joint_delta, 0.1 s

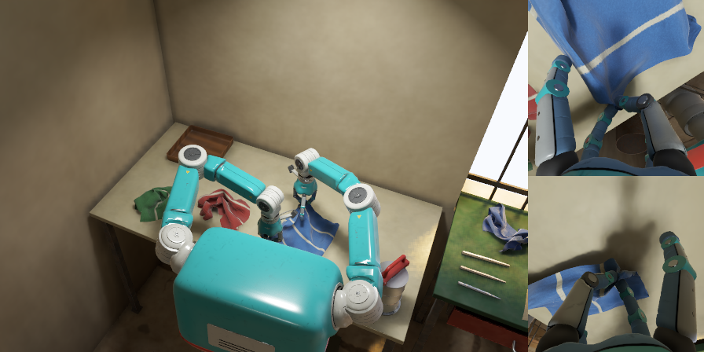R joints 106 13 -96 53 -68 78 -44, 539 16 87, 0 -1 -100, 17 -98 1, 0, tips 0 -6 123, 75 0 122, 0 6 124, -76 0 122. L joints 93 40 -77 125 -88 83 12, 319 73 92, 0 -1 -100, -4 -100 1, 0, tips 0 7 121, 76 0 122, 0 -4 119, -75 0 122. Torso joints 334. Base. Camera -667 -269 1460, 66 24 -71, 35 -94 0

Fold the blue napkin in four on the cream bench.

R524537505548513511569501t500522484i500500500m500468472r500500500 L517520526504538516434500t500484489i500500500m500522483r500500500 B500500500
